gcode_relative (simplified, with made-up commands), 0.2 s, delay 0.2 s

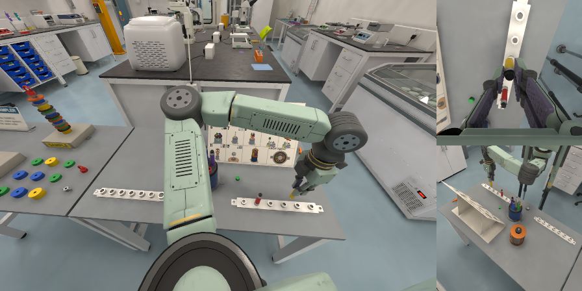R 407 -341 133, 0 -1 -100, -99 14 0, 16. Base. Camera 235 -20 581, 68 -17 -71, -24 -97 0

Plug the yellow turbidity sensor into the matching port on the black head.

G91 G1 X20.6 Y39.0 Z19.4 A0.0 B0.0 C0.0 S0.0
